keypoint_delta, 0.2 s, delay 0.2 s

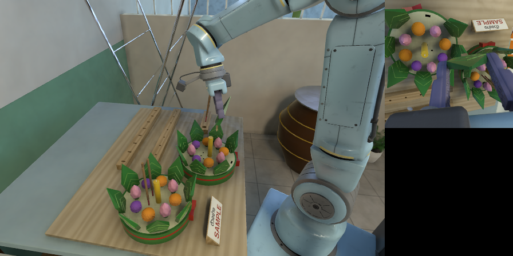R 76 301 535, 21 94 -28, 1 -29 -96, 41. Base. Camera 547, 0 56 83, 100 -1 0

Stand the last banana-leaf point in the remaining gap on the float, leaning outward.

R556570498522493529488521539 B500500500
